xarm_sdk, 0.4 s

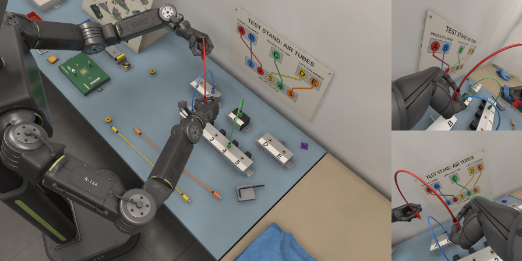R 600 -89 220, 15 88 -45, 99 -17 0, 3, tips 15 28 91, 15 49 91, 6 38 54, -8 35 48, -19 35 44. L 669 87 220, -16 -88 -45, -98 17 0, 2, tips 15 -29 90, 15 -49 91, 5 -38 53, -8 -36 47, -18 -35 43. Base. Camera 305 -760 1235, 19 48 -86, 93 -38 -1
right.set_servo_cartesian([599.9, -89.0, 220.3, -179.9, -63.1, 80.2])
right.set_gripper_position(30)
right.move_thumb(14.5, 27.9, 90.5)
right.move_index(15.2, 49.0, 91.4)
right.move_middle(5.6, 37.8, 53.7)
right.move_ring(-8.3, 35.4, 48.2)
right.move_little(-18.6, 34.7, 43.9)
left.set_servo_cartesian([669.3, 86.5, 220.2, 179.6, -63.0, -99.6])
left.set_gripper_position(22)
left.move_thumb(14.6, -28.8, 90.1)
left.move_index(15.2, -49.2, 91.2)
left.move_middle(5.1, -37.7, 52.6)
left.move_ring(-8.3, -36.0, 46.7)
left.move_little(-18.4, -34.8, 43.0)
base.move(0.0, 0.0, 0.0)

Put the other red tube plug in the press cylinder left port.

right.set_servo_cartesian([599.7, -88.8, 176.0, -179.9, -63.1, 80.2])
right.set_gripper_position(0)
right.move_thumb(13.5, 31.9, 89.5)
right.move_index(16.3, 45.7, 89.2)
right.move_middle(5.6, 36.8, 54.7)
right.move_ring(-8.3, 35.3, 48.2)
right.move_little(-18.4, 34.8, 43.9)
left.set_servo_cartesian([669.4, 86.3, 175.7, 179.5, -63.0, -99.5])
left.set_gripper_position(0)
left.move_thumb(15.5, -36.9, 86.1)
left.move_index(16.2, -41.7, 87.9)
left.move_middle(5.1, -37.8, 52.6)
left.move_ring(-8.4, -35.4, 46.8)
left.move_little(-18.1, -34.8, 43.1)
base.move(0.0, -0.1, 0.0)
